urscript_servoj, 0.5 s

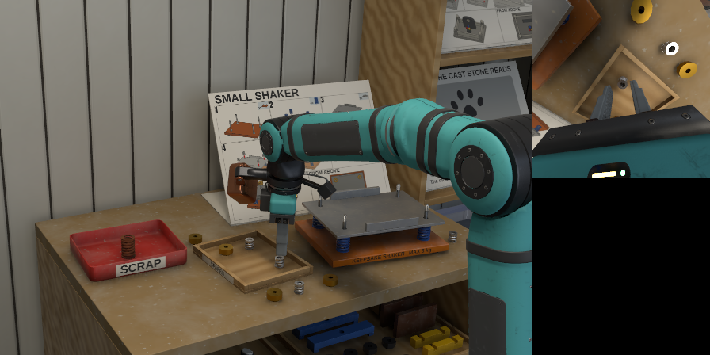R joints 15 4 104 -1 69 -55, 677 -163 55, 4 -4 -100, -65 76 -5, 32. Camera -315 905 762, 65 -67 -36, -71 -71 3
servoj([0.2615, 0.0638, 1.8214, -0.0238, 1.2025, -0.9648])
rq_move(181)

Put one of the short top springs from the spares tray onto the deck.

servoj([0.2670, 0.0870, 1.8110, 0.0037, 1.2365, -0.9703])
